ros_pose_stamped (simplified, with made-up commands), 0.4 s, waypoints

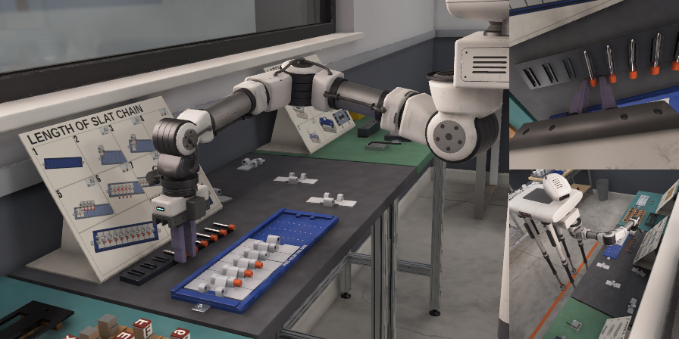R 676 302 22, 1 0 -100, -7 -100 0, 19. Base. Camera 39 1139 477, 48 -83 -28, -87 -48 -5
pose: {position: {x: 0.6764, y: 0.3025, z: 0.0221}, orientation: {x: -0.999, y: 0.036, z: -0.007, w: 0.000}}
gripper: {position: 0.0192}
base: {forward: 0.0000, left: 0.0000, turn_left: 0.000}

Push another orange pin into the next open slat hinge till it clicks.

pose: {position: {x: 0.6757, y: 0.3022, z: 0.0287}, orientation: {x: -0.999, y: 0.036, z: -0.007, w: 0.000}}
gripper: {position: 0.0000}
base: {forward: -0.0001, left: 0.0001, turn_left: 0.000}
